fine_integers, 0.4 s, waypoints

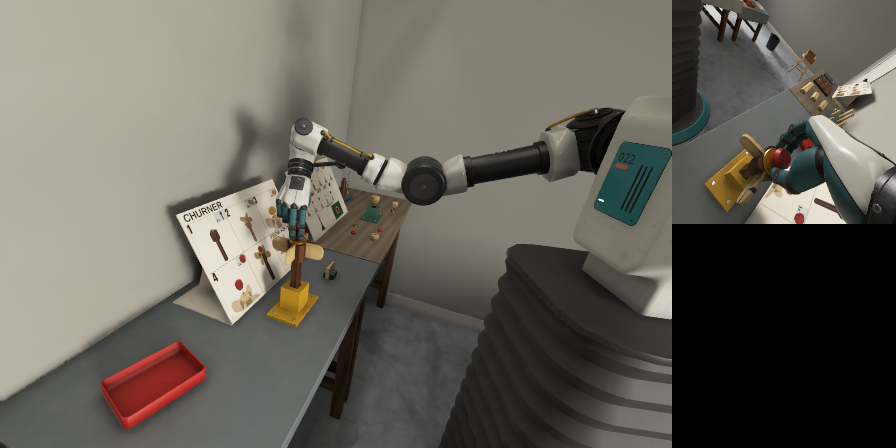R 594 -231 235, 1 1 -100, -4 100 0, 25, tips 16 26 125, 24 67 125, 6 65 125, -10 42 56, -22 42 51. Base. Camera 474 477 563, 3 -92 -38, -99 -8 11
59382,-23147,23490,-560,31322,78,2513,1564,2598,12453,2406,6689,12521,560,6533,12515,-997,4237,5607,-2171,4154,5129,0,0,0

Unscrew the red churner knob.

59240,-23178,23554,5373,30915,37,3676,1574,2087,12464,2401,7221,12526,558,7116,12521,-997,4187,5957,-2171,4004,5429,3,-13,1
